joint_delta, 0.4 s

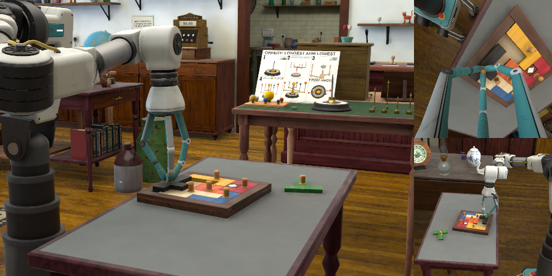R joints 77 48 -77 138 79 -98 89, 438 -116 848, 4 2 -100, 100 -2 4, 6, tips 0 -9 198, 8 5 198, -8 5 198. Torso joints 283. Base. Camera 873 -1248 1166, -29 94 -19, 96 29 0

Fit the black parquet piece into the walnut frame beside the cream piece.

R489506492504482508494506t500515494i479487490m520488491 B500500500
